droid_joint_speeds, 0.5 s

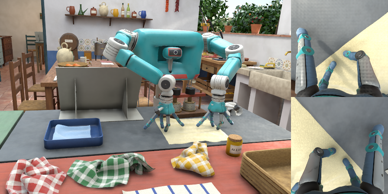R joints 78 42 -94 82 -91 64 58, 501 -198 13, 0 0 -100, -100 5 0, 28, tips 0 -21 123, 92 0 112, 0 21 123, -93 0 112. L joints 83 17 -96 57 -85 66 53, 536 57 13, 4 0 -100, 100 -5 4, 28, tips 0 21 123, 91 0 113, 0 -21 123, -95 0 110. Torso joints 475. Base. Camera 1489 -644 452, -91 32 -26, 32 95 4

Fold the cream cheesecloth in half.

[0.00, 0.00, 0.00, 0.00, 0.00, 0.00, 0.00, 0.87, 0.000, 0.015, 0.001, 0.000, 0.000, 0.000, 0.000, -0.013, 0.001, 0.000, 0.000, 0.000, 0.00, 0.00, 0.00, 0.00, 0.00, 0.00, 0.00, 0.88, 0.000, -0.017, -0.001, 0.003, 0.000, -0.004, 0.000, 0.014, 0.001, 0.002, 0.000, 0.002, 0.000, 0.000, 0.000, 0.000]
